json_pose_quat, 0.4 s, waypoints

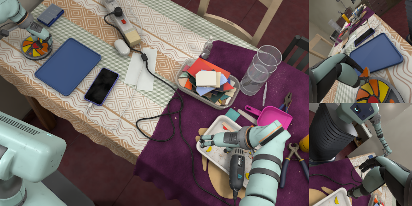R 550 -275 171, 1 13 -99, -45 89 11, 61, tips 12 3 105, 18 76 105, 3 76 105. L 506 458 50, -6 -3 -100, -49 87 0, 6, tips 13 -26 105, 13 -52 106, 5 -37 57. Base. Camera 134 -292 1155, 38 23 -90, 63 -77 7
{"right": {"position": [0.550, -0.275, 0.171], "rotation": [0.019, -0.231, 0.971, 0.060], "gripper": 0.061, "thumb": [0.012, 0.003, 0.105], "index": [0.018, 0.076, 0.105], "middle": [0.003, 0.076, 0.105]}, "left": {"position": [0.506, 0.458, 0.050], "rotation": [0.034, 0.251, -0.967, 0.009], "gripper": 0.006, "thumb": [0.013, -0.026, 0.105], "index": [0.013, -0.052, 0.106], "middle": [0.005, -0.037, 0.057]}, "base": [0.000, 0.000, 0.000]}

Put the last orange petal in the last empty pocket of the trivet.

{"right": {"position": [0.549, -0.275, 0.171], "thumb": [0.012, 0.002, 0.105], "index": [0.018, 0.077, 0.105], "middle": [0.004, 0.076, 0.105]}, "left": {"position": [0.467, 0.507, 0.039], "rotation": [0.051, 0.274, -0.960, 0.013], "gripper": 0.000, "thumb": [0.013, -0.031, 0.103], "index": [0.014, -0.046, 0.104], "middle": [0.005, -0.037, 0.058]}}
